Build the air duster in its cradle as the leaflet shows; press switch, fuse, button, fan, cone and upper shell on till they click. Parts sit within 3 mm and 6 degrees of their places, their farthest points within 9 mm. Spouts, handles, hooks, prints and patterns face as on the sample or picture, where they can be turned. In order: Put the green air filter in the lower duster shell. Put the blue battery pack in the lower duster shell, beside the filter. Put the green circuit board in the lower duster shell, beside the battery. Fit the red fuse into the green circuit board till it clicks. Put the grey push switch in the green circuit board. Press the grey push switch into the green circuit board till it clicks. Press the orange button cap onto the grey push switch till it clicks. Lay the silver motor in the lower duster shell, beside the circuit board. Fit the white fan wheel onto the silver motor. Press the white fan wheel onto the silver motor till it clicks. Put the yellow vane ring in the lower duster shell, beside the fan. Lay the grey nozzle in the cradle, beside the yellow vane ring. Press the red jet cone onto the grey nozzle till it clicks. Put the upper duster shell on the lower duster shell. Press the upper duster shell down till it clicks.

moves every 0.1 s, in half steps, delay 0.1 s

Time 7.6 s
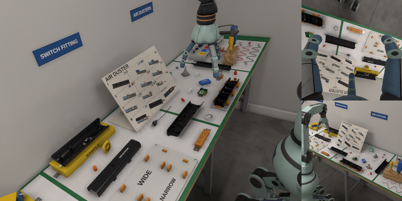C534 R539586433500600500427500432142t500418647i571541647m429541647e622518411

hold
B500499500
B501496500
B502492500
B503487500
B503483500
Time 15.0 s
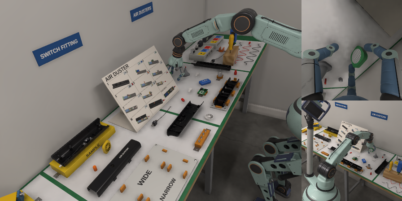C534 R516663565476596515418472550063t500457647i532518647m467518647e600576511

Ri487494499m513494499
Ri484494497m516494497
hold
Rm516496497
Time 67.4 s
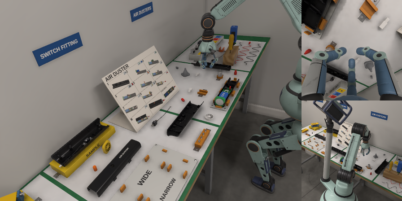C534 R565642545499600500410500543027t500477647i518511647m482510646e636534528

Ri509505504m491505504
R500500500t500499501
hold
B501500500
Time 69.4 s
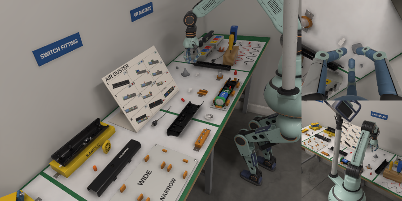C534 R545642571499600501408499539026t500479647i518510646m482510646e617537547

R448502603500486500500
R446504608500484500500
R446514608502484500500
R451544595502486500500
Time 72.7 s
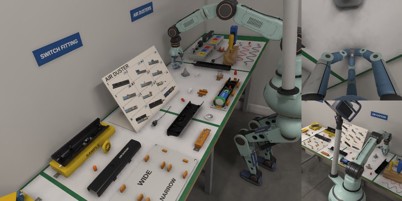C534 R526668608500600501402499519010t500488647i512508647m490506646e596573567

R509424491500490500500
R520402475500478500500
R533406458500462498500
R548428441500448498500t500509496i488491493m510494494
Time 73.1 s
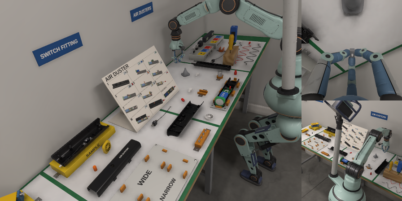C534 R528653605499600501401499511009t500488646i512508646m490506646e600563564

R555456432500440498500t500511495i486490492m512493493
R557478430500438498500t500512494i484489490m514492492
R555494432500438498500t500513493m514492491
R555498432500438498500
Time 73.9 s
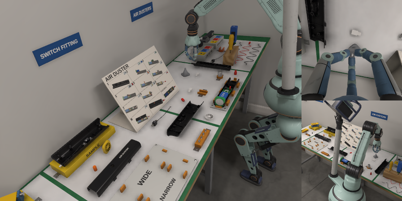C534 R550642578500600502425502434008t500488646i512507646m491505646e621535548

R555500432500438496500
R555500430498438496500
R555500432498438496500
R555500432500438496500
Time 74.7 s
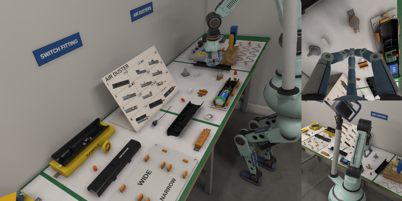C534 R574642548501600504510504401008t500488646i512507646m491506646e639524537

hold
hold
hold
B496502500
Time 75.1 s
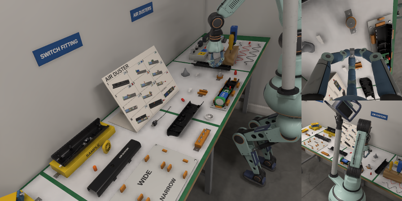C534 R576643546502600503516503401008t500488646i512507646m491506646e640523537

B485507500
R500498498 B470513500
B458518500
B454520500
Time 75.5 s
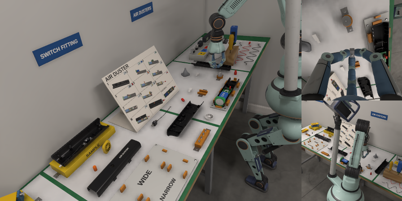C534 R577643543502600503516502401008t500488646i512507646m491506646e642523530

B457519500
B467515500
B482508500
B493505500
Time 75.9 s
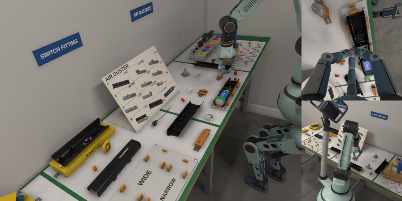C534 R584642522502600504516503401008t500488646i512507646m491506646e649523511

B495508500
B489516500
Ri484487489m513493492 B482523500
B480526500
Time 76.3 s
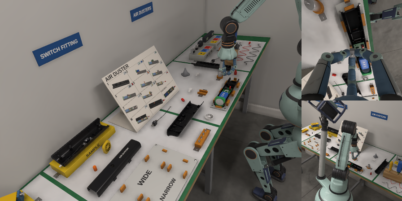C534 R584642516502600503516503401008t500488646i512507646m491506646e648523506

B482524500
B486518500
B493509500
hold
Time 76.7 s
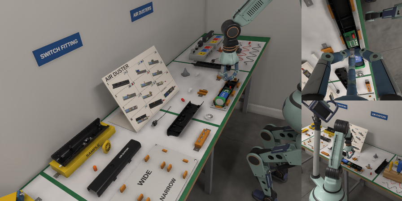C534 R582642504502600504516503401008t500488646i512507646m491506646e646523494

hold
hold
hold
hold
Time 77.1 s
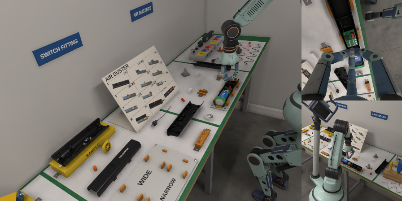C534 R582642503502600503516503401008t500488646i512507646m491506646e646523493

hold
R500510500500490500500
R500522500500478500500
R498534500500468498500
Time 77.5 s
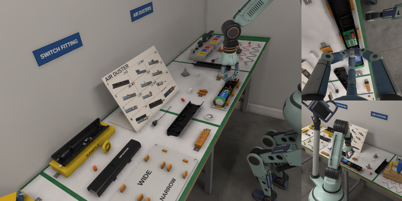C534 R582643503502600503517503401008t500488646i512507646m491506646e646524493

R498542500500462498500
R500548498500470498500t501513494m512493493
R502546498500484500500
R500528500
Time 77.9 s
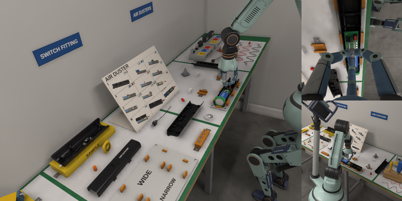C534 R582652502502600504541503409009t500488646i512507646m491506646e640526494

R500508500500498500500t501513493i483487488
hold
hold
Rt501513493i484487489
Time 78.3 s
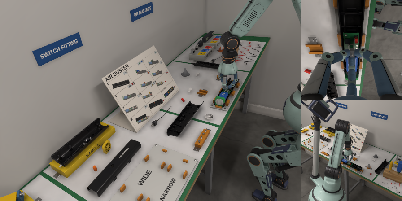C534 R582655502502600504544503410008t500488647i512507646m491506646e637527495

R498504502500502500500
R498510502500502498500
R498512502498502498500
R500512500
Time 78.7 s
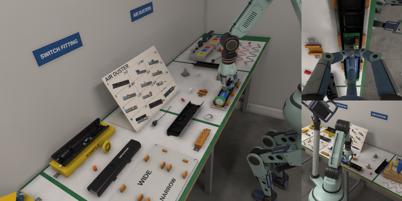C534 R582657503503600504544502410008t500488646i512507646m491506646e636528495

R500510500
R500510500
R500512500t501513493m511494494
R500512500t501513493
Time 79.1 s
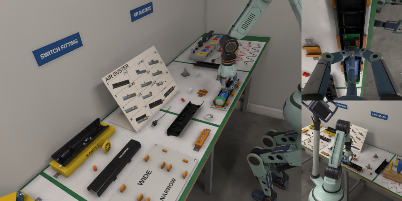C534 R582659503503600503543502410008t500488646i512507646m491506646e634529495

R500500500t501513493
Rt501514493
Rt501513493
Rt501513493
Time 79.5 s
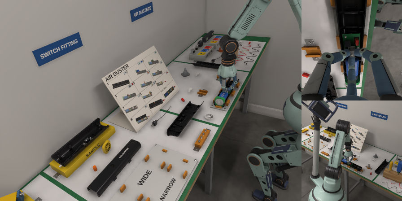C534 R582659503503600503543501410008t500488647i512506646m491506646e634529495

Rt501513493i483488489
Rt501514493m510494494
Rt501513493i484489489
Rt501506497i492494496m505497498
Rt500499500i501500500m500501500
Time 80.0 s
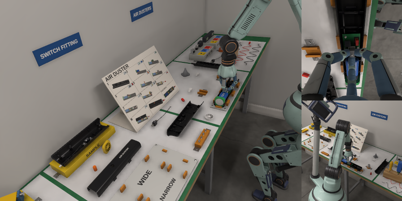C534 R582659503503600503543502410008t500488647i512507646m491506646e634529495

Rt500498500i502501500m498501500
Rt500496500i503502500m496502500
hold
hold
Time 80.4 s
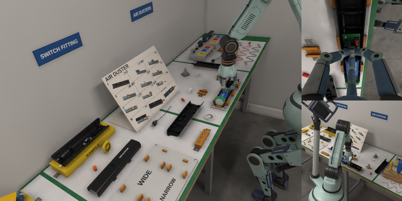C534 R582659503503600503543502410014t500484647i515508647m490506645e634529495

Ri500500499m496502501
Ri499499500
R500494500m496503502
R500482500m495503502
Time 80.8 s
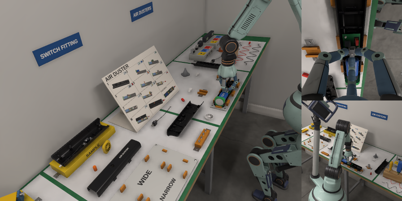C534 R582659503503600503543502410015t500483647i515508646m489506645e634529495

R500480500m497502501
Ri500501500
hold
hold
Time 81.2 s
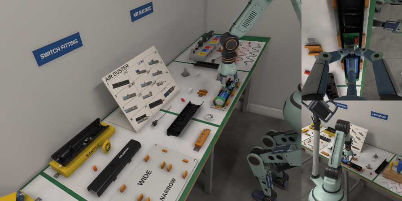C534 R582656503503600503543502410018t500483647i515508647m485509646e636528495

R504498504498500504500t500506500i495497500m503498501
R505496508495500508500
R506498506t500506500m504497500
R502502502t500506500i495497500m505497500
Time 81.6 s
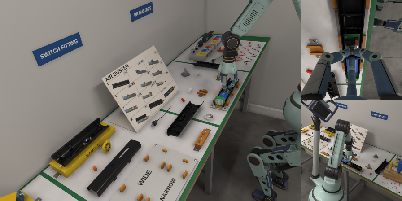C534 R582656504500600501543501410011t500488647i511506647m487508647e638527495

R500504500t500506500i495497500m505497500
R500506500t500506500i495497500m505497500
R500510500i495497499m505497499
R500514500t500503498m503498498
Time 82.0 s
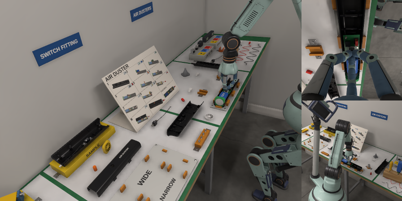C534 R582657504500600501543501410001t500493647i507504648m491505647e638527496

R502520500t500506496i492495495m507496495
R502524498t500507496i492495495m508495495
R500522498m508496496
Rt500506498
hold
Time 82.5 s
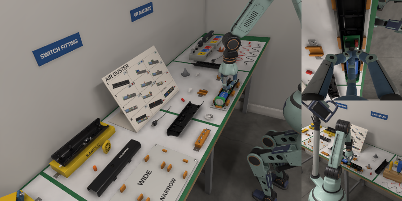C534 R583657504499600502543502410000t500495646i504503646m494504646e637528496

hold
R500516498t500503499i497498498m504498498
R500510498t500499500i500499500m500499500
R500504498t500497500i502501500m498501500
R500494498t500495500i503502500m496502500
R500470500t500488500i510506500m490506500
R498450500t500488500i511507500
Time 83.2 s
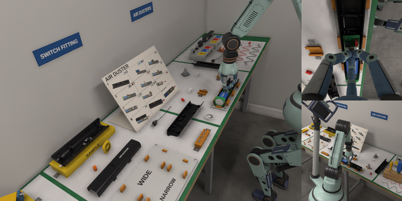C534 R583657504500600501543501410000t500493646i506503646m492504646e637527496

R500462500i508505501m494504501
hold
hold
hold
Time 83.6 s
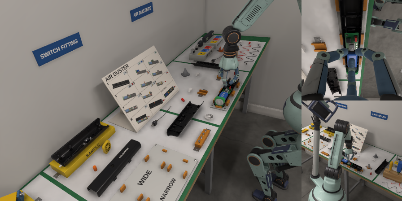C534 R583650504499600501543501410021t500481646i516509646m484509647e643525494

R500472498500514500500
R500448498500526500500
R500458500500520500500
hold
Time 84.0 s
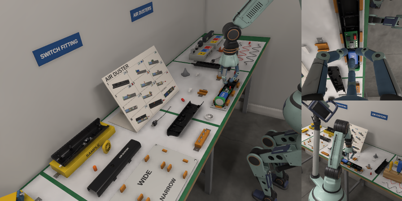C534 R582646504500600501537501407022t500481646i516509647m484510647e646523494

hold
hold
hold
B500501500
B500504500
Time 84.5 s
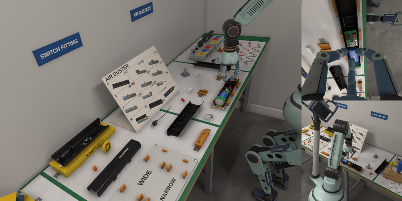C534 R583642504500600501531501405022t500481646i516509647m484510647e647523493

B500507500
B499510500
B499512500
B499514500
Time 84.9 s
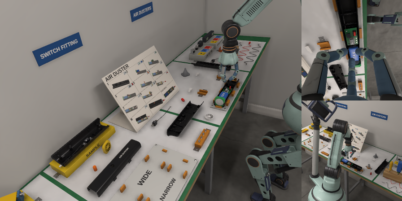C534 R581642502500600501531501405022t500481646i516509647m484510647e645523491

B499517500
B499520500
B499523500
B498525500
